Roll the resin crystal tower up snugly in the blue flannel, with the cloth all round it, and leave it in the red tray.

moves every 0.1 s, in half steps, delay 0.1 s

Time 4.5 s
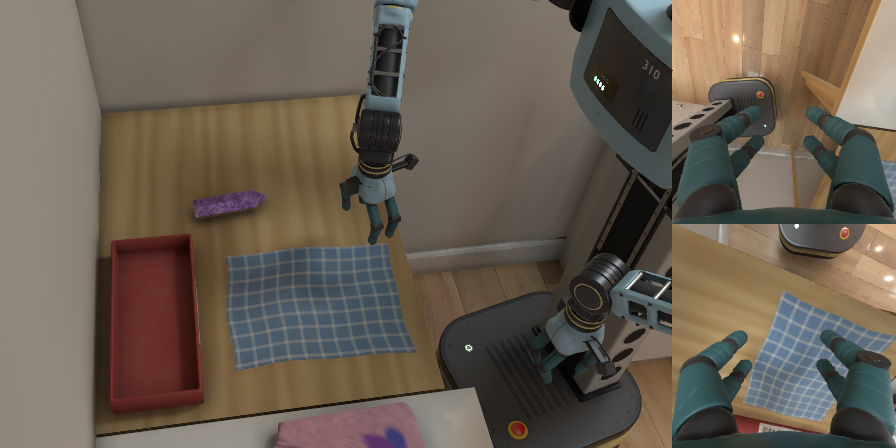C550 R526781490500600500551500414076t519454631i519546631m481546631r481454631e541685553 L605782415500600500406500466045t519531631i519469631m481469631r481531631e658692373

hold
hold
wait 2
R503498503
L501498502
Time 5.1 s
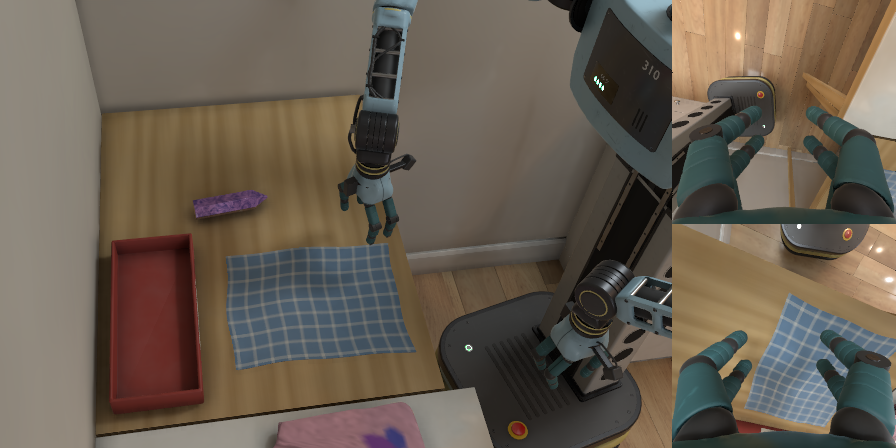C550 R526783492500600500551500414076t519454631i519546631m481546631r481454631e541686554 L606784415500600500407500463045t519531631i519469631m481469631r481531631e659692373

hold
R501498502
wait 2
B502499499
B509498495
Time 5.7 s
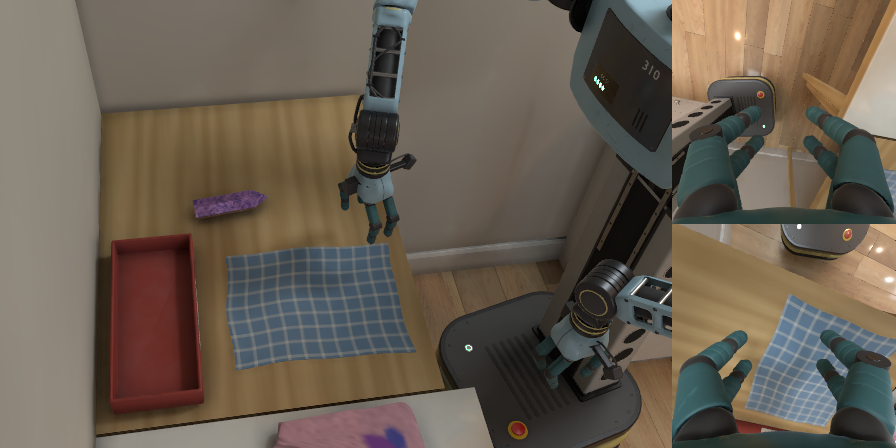C550 R526783492500600500551500414076t519454631i519546631m481546631r481454631e540685554 L606784415500600500407500463045t519531631i519469631m481469631r481531631e659692373

L500498502 B519496489
B530493483
B538490478
B545488474
